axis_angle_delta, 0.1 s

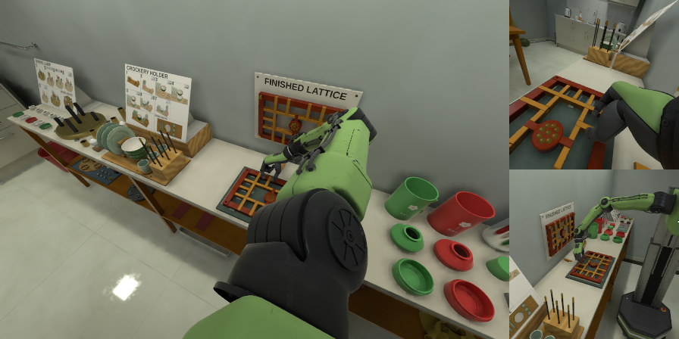R 256 -584 65, 3 34 -94, 100 3 4, 13, tips 15 26 124, 15 67 126, 6 43 74, -10 40 66. Base. Head -65 48. Camera 83 -72 717, 28 -61 -74, -91 -42 0

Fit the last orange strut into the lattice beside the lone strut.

position: 0.0 0.0 0.0; gripper: 0.9; thumb: 0.1 0.2 0.0; index: 0.0 -0.4 -0.1; middle: 0.0 0.0 0.0; ring: 0.0 0.0 0.0
base: 0.0 0.0 0.0
head: 0.2 0.0
